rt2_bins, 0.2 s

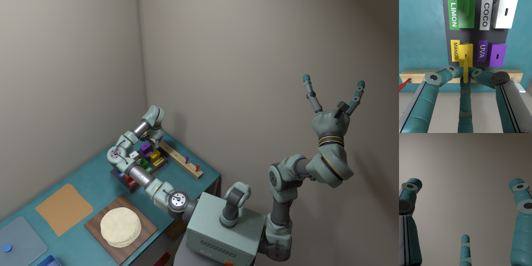R 229 -145 982, 96 21 18, 27 -86 -44, 142, tips 0 -82 147, 71 41 147, -71 41 147. L 397 517 186, -6 2 -100, -17 98 3, 3, tips 0 10 146, 9 -5 146, -7 -4 146. Base. Camera -511 -8 1533, 62 19 -76, 37 -93 7

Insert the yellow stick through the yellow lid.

0 128 128 128 128 128 128 0 128 128 128 128 128 128 128 128 128 128 129 114 126 127 131 255 128 128 128 128 128 128 128 128 128 128 128 128
